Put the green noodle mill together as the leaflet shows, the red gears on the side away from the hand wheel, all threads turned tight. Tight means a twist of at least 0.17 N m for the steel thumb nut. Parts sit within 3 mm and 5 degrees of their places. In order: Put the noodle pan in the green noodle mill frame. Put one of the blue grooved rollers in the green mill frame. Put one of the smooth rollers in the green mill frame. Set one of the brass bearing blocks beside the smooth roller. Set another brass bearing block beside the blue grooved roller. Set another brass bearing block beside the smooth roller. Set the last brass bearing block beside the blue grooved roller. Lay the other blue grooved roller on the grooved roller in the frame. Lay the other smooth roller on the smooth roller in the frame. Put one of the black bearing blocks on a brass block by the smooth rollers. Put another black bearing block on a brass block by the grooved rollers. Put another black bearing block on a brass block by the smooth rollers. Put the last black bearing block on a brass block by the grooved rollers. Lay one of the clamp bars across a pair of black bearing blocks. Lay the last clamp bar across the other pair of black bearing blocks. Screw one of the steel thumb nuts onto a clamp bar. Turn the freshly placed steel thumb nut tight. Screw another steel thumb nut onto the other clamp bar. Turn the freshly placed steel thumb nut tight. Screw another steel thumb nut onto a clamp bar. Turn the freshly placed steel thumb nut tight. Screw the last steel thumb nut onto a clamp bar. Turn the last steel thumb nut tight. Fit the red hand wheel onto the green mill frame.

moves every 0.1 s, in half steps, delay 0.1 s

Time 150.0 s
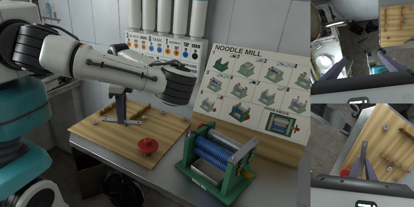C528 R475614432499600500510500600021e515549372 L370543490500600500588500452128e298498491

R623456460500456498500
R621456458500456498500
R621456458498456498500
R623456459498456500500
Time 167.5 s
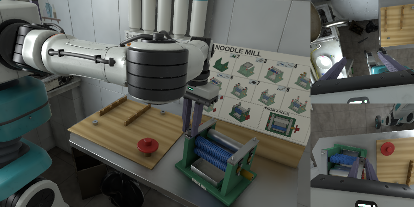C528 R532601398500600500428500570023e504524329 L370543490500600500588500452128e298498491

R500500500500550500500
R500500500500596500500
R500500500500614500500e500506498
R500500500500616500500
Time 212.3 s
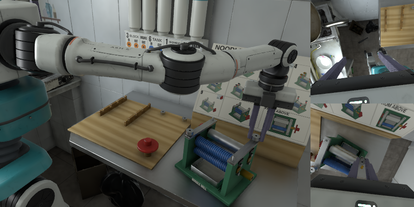C528 R583601392501600500579500439023e516534357 L370543490500600500588500452128e298497491

R496500499500616502500
R496500499500616500500
R496500499500616500500
R496500501500616502500
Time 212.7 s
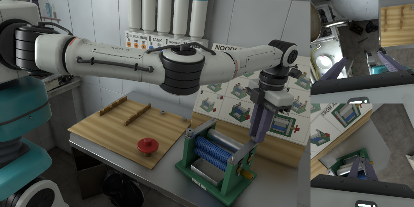C528 R583601392501600500513500401022e516534357 L370543490500600500588500452128e298497491

R496500501500618502500
R496500501500618502500
R496500501502616500500
R496500501502616500500
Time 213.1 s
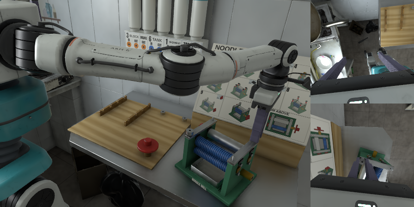C528 R583601392501600500430500428022e516535358 L370543490500600500588500452128e298497491

R496500501500616502500
R496500501500616502500
R496500501500616500500e502494498
R498500502500616500500
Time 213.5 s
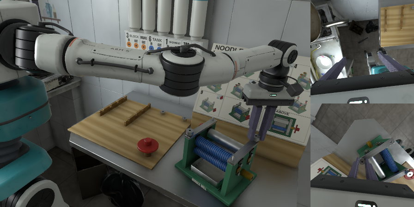C528 R583601392501600500402501520022e516535357 L370543490500600500588500452128e298498491

R498500502500590500500
R498500502502542500500
R498500502502510500500
hold
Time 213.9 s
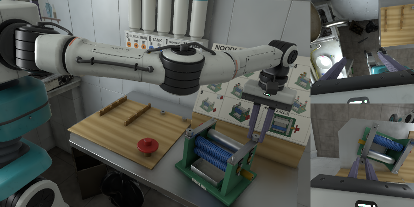C528 R583601392501600500419501558022e516534357 L370543490500600500588500452128e298498491

hold
R498500502500500500511
hold
hold
hold
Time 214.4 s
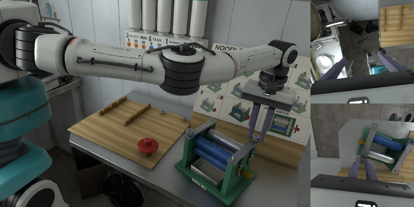C528 R583601392501600500419501559026e516534357 L370543490500600500588500452128e298498491

hold
hold
R500500500500472500500
R500500500500424500500
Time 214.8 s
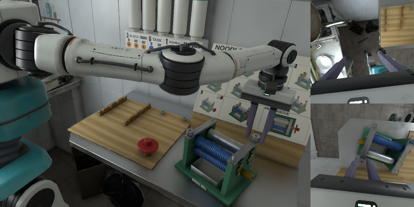C528 R583601392501600500417501556033e516534357 L370543490500600500588500452128e298498491

R500500500500394500500
R500500500500386500500
R500500500500382500500
R500500500500382500500
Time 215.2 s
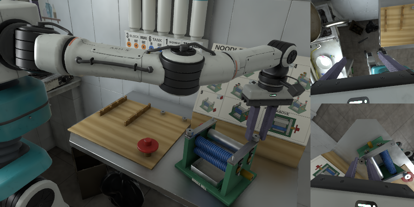C528 R583601392501600500405501469033e516535357 L370543490500600500588500452128e298498491

R500500500500384500500
R500500500500384500500
R502500500500384500500
R502500500500384500500
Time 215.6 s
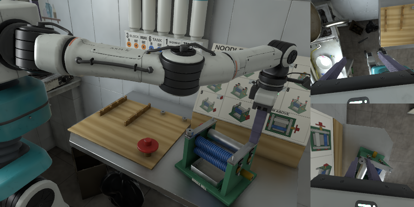C528 R583601392500600500455500411033e516535357 L370543490500600500588500452128e298498491

R500500500500382500500
R500500500500382500500
R500500500500384500500
R500500500500384500500
